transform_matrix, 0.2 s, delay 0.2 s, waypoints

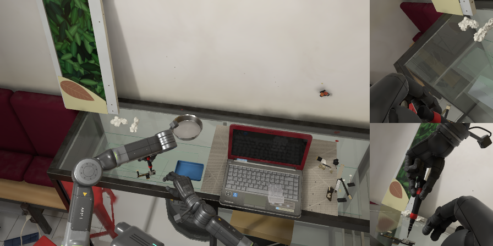R 501 56 51, 39 72 -57, 62 26 74, 20, tips 15 29 125, 24 64 126, 6 64 125, -10 40 66, -21 39 60. L 564 148 122, 3 2 -100, -25 -97 -3, 9, tips 14 -34 124, 24 -59 126, 6 -57 125, -10 -43 56, -22 -42 51. Camera -336 -265 1422, 64 18 -75, 21 -98 -5
right matrix: -0.685 0.617 0.387 0.501 0.640 0.256 0.724 0.056 0.347 0.744 -0.570 0.051; gripper: 0.020; thumb: 0.015 0.029 0.125; index: 0.024 0.064 0.126; middle: 0.006 0.064 0.125; ring: -0.010 0.040 0.066; little: -0.021 0.039 0.060
left matrix: 0.968 -0.248 0.027 0.564 -0.248 -0.968 0.023 0.148 0.020 -0.029 -0.999 0.122; gripper: 0.009; thumb: 0.014 -0.034 0.124; index: 0.024 -0.059 0.126; middle: 0.006 -0.057 0.125; ring: -0.010 -0.043 0.056; little: -0.022 -0.042 0.051

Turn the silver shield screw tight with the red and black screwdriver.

right matrix: -0.685 0.617 0.387 0.501 0.640 0.256 0.724 0.055 0.348 0.744 -0.570 0.051; index: 0.024 0.063 0.125; middle: 0.007 0.064 0.125; ring: -0.010 0.040 0.067; little: -0.021 0.039 0.059
left matrix: 0.997 -0.070 0.043 0.562 -0.072 -0.996 0.051 0.148 0.040 -0.054 -0.998 0.114; gripper: 0.000; thumb: 0.017 -0.050 0.119; index: 0.021 -0.046 0.122; middle: 0.006 -0.053 0.123; little: -0.021 -0.042 0.051
